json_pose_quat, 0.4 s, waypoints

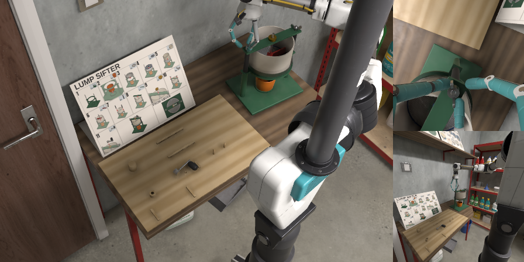R 566 -450 291, 0 0 -100, 97 -26 0, 25, tips 0 -19 200, 16 9 199, -16 11 200. Base. Camera -273 545 1543, 44 -40 -81, -67 -74 0
{"arm": {"position": [0.566, -0.450, 0.291], "rotation": [0.002, -0.794, -0.609, 0.001], "gripper": 0.025, "thumb": [0.000, -0.019, 0.200], "index": [0.016, 0.009, 0.199], "middle": [-0.016, 0.011, 0.200]}, "base": [0.000, 0.000, 0.000]}

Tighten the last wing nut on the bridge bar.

{"arm": {"position": [0.568, -0.458, 0.291], "rotation": [0.003, -0.991, -0.131, 0.001], "thumb": [0.000, -0.018, 0.199], "middle": [-0.019, 0.007, 0.200]}}
